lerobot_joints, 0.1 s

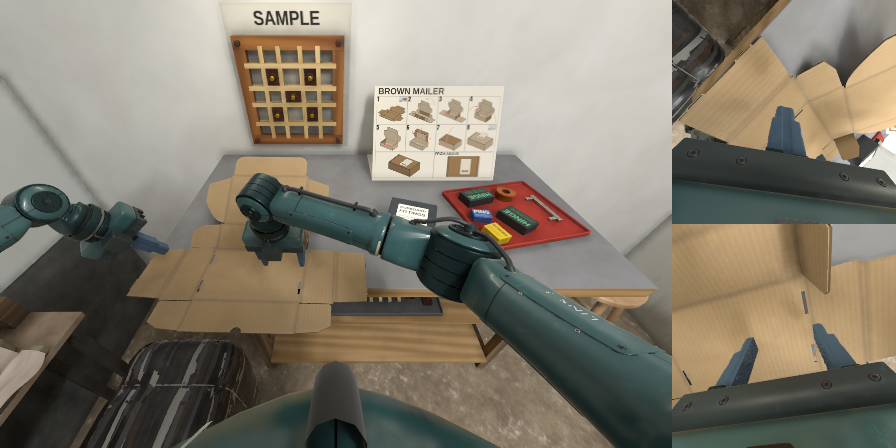R joints 69 -10 -77 64 52 -91 72, 494 117 898, 21 -1 -98, -4 -100 0, 71. L joints 43 69 -46 85 97 -64 43, 514 394 915, 34 -41 -85, 52 -67 53, 0. Torso joints 416. Base. Head 0 42. Camera 112 0 1351, 74 0 -67, 0 -100 0
{"right_j1.pos": 68.6, "right_j2.pos": -9.8, "right_j3.pos": -77.0, "right_j4.pos": 64.1, "right_j5.pos": 52.3, "right_j6.pos": -91.3, "right_j7.pos": 71.7, "right_grip.pos": 64, "left_j1.pos": 42.6, "left_j2.pos": 68.8, "left_j3.pos": -45.7, "left_j4.pos": 85.0, "left_j5.pos": 97.0, "left_j6.pos": -63.7, "left_j7.pos": 42.5, "left_grip.pos": 0, "t1.pos": 416.4, "forward.pos": 0.0, "left.pos": 0.0, "turn_left.pos": 0.0, "pan.pos": 0.0, "tilt.pos": 42.1}

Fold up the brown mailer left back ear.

{"right_j1.pos": 68.9, "right_j2.pos": -12.0, "right_j3.pos": -76.8, "right_j4.pos": 59.6, "right_j5.pos": 52.5, "right_j6.pos": -90.2, "right_j7.pos": 70.4, "right_grip.pos": 72, "left_j1.pos": 49.7, "left_j2.pos": 59.8, "left_j3.pos": -47.3, "left_j4.pos": 65.6, "left_j5.pos": 103.3, "left_j6.pos": -70.7, "left_j7.pos": 39.5, "left_grip.pos": 0, "t1.pos": 414.3, "forward.pos": 0.0, "left.pos": 0.0, "turn_left.pos": 0.0, "pan.pos": 0.0, "tilt.pos": 42.1}
